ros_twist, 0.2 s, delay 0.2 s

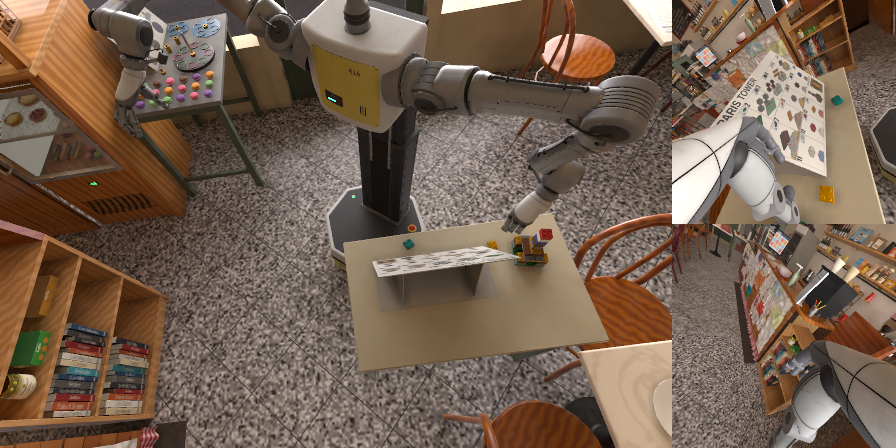R 502 -438 555, 0 0 -100, 100 0 0, 104, tips 9 -10 133, 25 112 135, 6 113 135, -11 113 131. L 50 578 182, 0 0 -100, -97 25 0, 21, tips 15 -23 122, 17 -73 124, 7 -47 80, -11 -43 71. Base. Camera 750 503 1268, -32 -34 -88, -57 81 -11

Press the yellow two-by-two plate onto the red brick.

right_twist: {linear: {x: 0.000, y: 0.000, z: 0.000}, angular: {x: 0.00, y: 0.00, z: 0.00}}
right_gripper: {position: 0.104}
right_thumb: {thumb_x: 0.000, thumb_y: 0.000, thumb_z: 0.000}
right_index: {index_x: 0.000, index_y: 0.000, index_z: 0.000}
right_middle: {middle_x: 0.000, middle_y: 0.000, middle_z: 0.000}
right_ring: {ring_x: 0.000, ring_y: 0.000, ring_z: 0.000}
left_twist: {linear: {x: 0.005, y: -0.015, z: -0.072}, angular: {x: 0.01, y: -0.01, z: 0.69}}
left_gripper: {position: 0.013}
left_thumb: {thumb_x: 0.004, thumb_y: -0.010, thumb_z: 0.002}
left_index: {index_x: 0.000, index_y: 0.000, index_z: 0.000}
left_middle: {middle_x: 0.000, middle_y: 0.000, middle_z: 0.000}
left_ring: {ring_x: 0.000, ring_y: 0.000, ring_z: 0.000}
cmd_vel: {linear: {x: 0.000, y: 0.000}, angular: {z: 0.00}}
